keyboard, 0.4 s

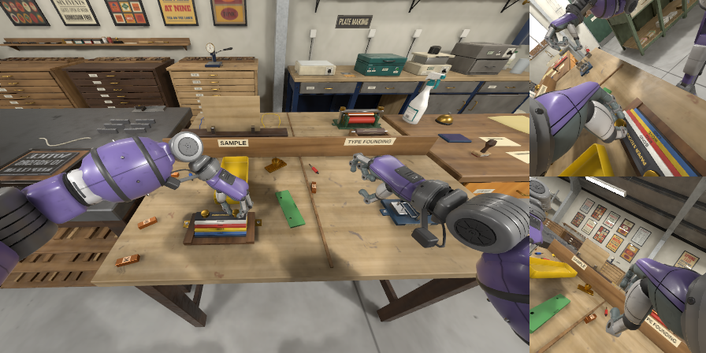R 230 309 327, -25 79 56, -32 -62 72, 28, tips 16 17 107, 16 76 108, 6 43 74, -10 40 66. L -84 418 314, -1 100 0, -99 -1 17, 15, tips 16 -30 124, 24 -59 124, 6 -61 125, -10 -43 56. Base. Head 0 42. Camera 1363, 0 67 74, 100 0 0

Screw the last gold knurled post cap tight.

L> a1 f1 e37 x15
